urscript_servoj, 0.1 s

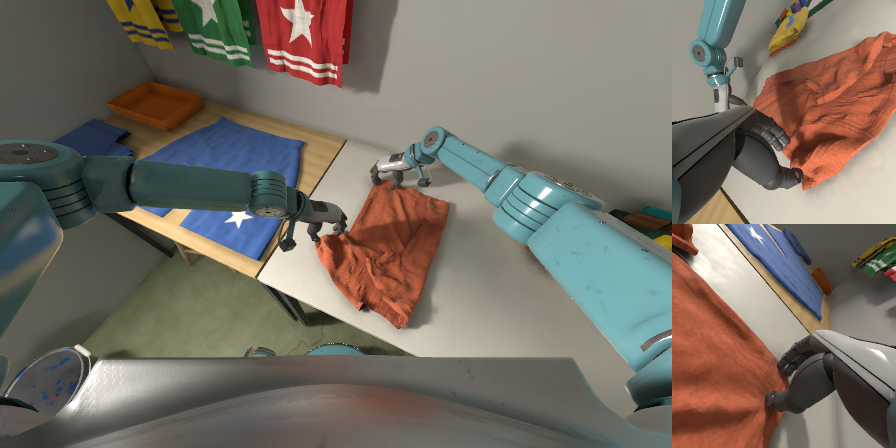R joints 71 17 -72 35 99 -48 -65, 647 -161 796, 10 -5 -99, 44 90 0, 36, tips 15 21 124, 21 72 125, 4 72 125. L joints 85 31 -108 105 57 -35 25, 434 23 835, 0 0 -100, -43 90 0, 40, tips 15 -19 124, 21 -75 125, 4 -75 125. Torso joints 304. Base. Head 0 57. Camera 139 0 1346, 54 0 -84, 0 -100 0
servoj([1.2317, 0.2996, -1.2633, 0.6078, 1.7240, -0.8341, -1.1279]) # right
rq_move(159) # right
set_thumb([0.015, 0.021, 0.124]) # right
set_index([0.021, 0.072, 0.125]) # right
set_middle([0.004, 0.072, 0.125]) # right
servoj([1.4782, 0.5385, -1.8854, 1.8385, 0.9919, -0.6105, 0.4290]) # left
rq_move(148) # left
set_thumb([0.015, -0.019, 0.124]) # left
set_index([0.021, -0.075, 0.125]) # left
set_middle([0.004, -0.075, 0.125]) # left
set_torso([0.304])
set_base([0.000, 0.000, 0.0000])
set_head([-0.0002, 1.0003])

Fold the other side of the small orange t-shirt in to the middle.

servoj([1.2307, 0.2974, -1.2620, 0.6029, 1.7254, -0.8341, -1.1326]) # right
rq_move(158) # right
set_thumb([0.016, 0.021, 0.124]) # right
set_index([0.020, 0.072, 0.125]) # right
servoj([1.4270, 0.5305, -1.8883, 1.8120, 0.9379, -0.5929, 0.4395]) # left
rq_move(147) # left
set_index([0.021, -0.074, 0.125]) # left
set_middle([0.004, -0.074, 0.125]) # left
set_base([0.000, 0.000, 0.0003])
set_head([-0.0030, 1.0005])
